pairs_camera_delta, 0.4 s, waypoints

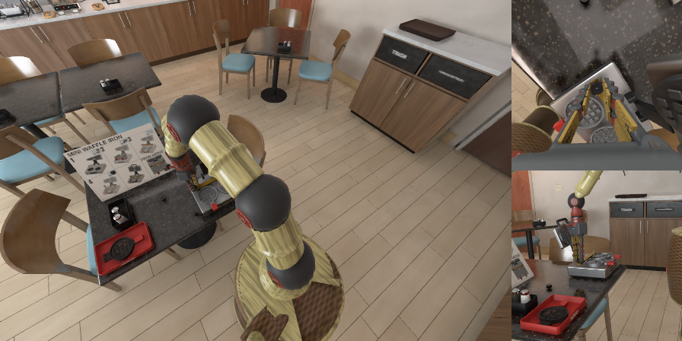R -328 82 1009, -1 58 81, -2 -81 58, 25. Camera 1732, 0 -59 -81

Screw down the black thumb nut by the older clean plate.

position x=+0 y=+0 z=-1 rotation rx=-0.1 ry=+10.4 rz=+14.2 grip=+10
